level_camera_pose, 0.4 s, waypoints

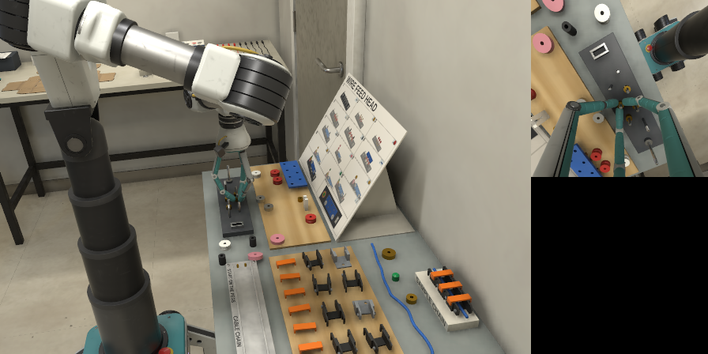R -107 678 1120, 0 100 0, -65 0 76, 8, tips 0 -9 198, 10 6 199, -9 5 199. Camera 715, -3 49 87, 100 5 0
R473670530500600500435500576008t500500500i500500500m500500500

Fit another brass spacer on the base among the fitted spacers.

R473672530500600500435500576000t500509497i485492494m512494495
